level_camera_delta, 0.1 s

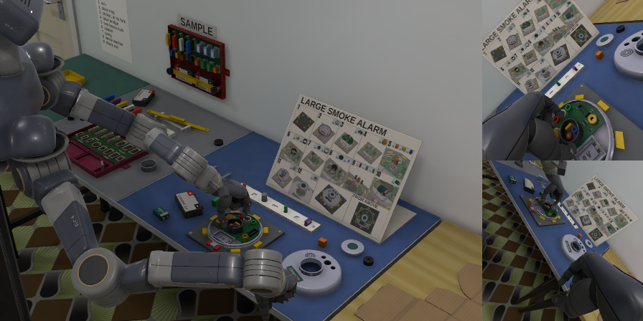R 48 958 952, 0 100 0, 27 0 96, 7, tips 15 31 125, 16 62 125, 6 44 74, -10 40 66, -21 39 60. L -25 1015 1338, 2 100 1, -81 2 -59, 31, tips 15 -15 124, 15 -78 125, 6 -44 74, -9 -40 65, -22 -40 58. Base. Camera 1070, 0 53 85, 100 1 0

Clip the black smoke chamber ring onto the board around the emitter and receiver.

R500500500500500500499t500501500i500500500m500500500r500500500l500500500 L499498500500500500501t500500500i500499500m500500500r500500502l501500501 B500500500
